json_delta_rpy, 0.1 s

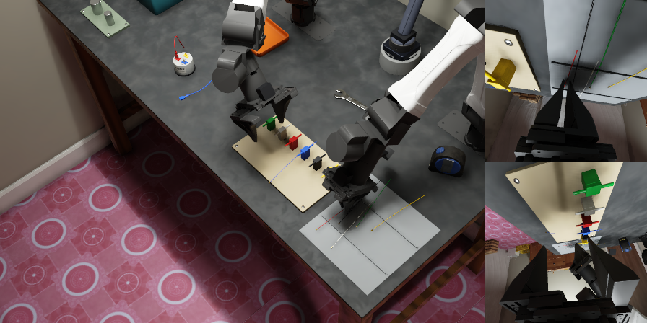R 440 -7 893, 0 59 -81, -100 0 0, 75. L 417 225 817, 52 -2 -86, 3 100 0, 8. Camera 947 675 1933, -32 -50 -81, -77 63 -9

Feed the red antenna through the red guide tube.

{"left": {"position": {"x": 0.0, "y": 0.6, "z": 0.0}, "rotation": {"roll": 0.1, "pitch": 0.0, "yaw": 0.1}, "grip": 0.02}}
